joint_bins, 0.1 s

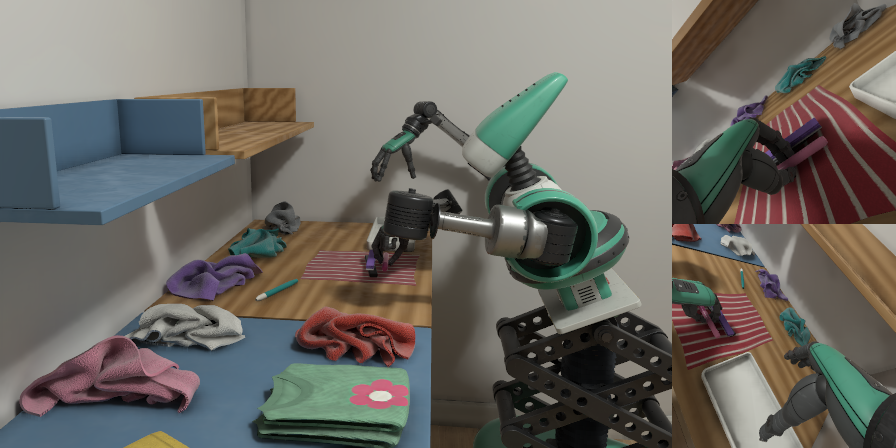R joints 32 91 32 110 110 -90 -3, 477 -360 204, -1 1 -100, 87 50 0, 96, tips 15 -12 123, 21 106 124, 4 106 125, -13 107 122, -28 104 102. L joints 124 9 -95 121 45 -103 109, 486 -89 24, 30 1 -95, -95 -2 -30, 11, tips 15 -31 124, 24 -57 125, 6 -56 125, -10 -42 56, -22 -42 51. Torso joints 54. Base. Camera 372 1543 511, 15 -96 -23, -99 -15 0

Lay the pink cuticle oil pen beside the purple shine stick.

128 128 128 128 128 128 128 255 128 128 128 128 128 128 128 128 128 128 128 128 128 128 128 128 128 128 128 128 128 128 0 128 132 129 128 126 128 128 126 129 128 128 128 128 128 128 128 128 128 128
